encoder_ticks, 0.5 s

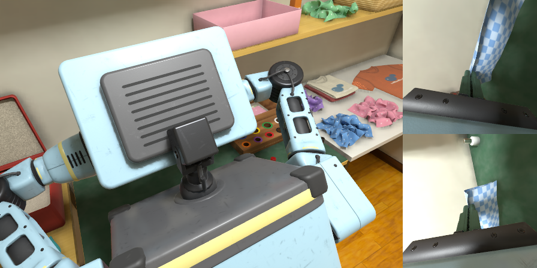R joints 148 29 -103 119 -127 81 7, 579 -90 222, 82 -2 -57, -57 1 -82, 2. L joints 133 30 -87 118 47 -90 -3, 582 81 223, 82 -2 -57, -57 1 -82, 2. Torso joints 321. Base. Camera -155 114 762, 71 -31 -63, -45 -89 -7
3731,2376,874,3402,603,2975,2131,2,3566,2387,1054,3394,2578,1029,2013,2,321,0,0,2048

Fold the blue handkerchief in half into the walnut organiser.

3731,2375,874,3402,603,2976,2132,0,3566,2388,1054,3396,2578,1029,2014,3,321,-1,-81,2047
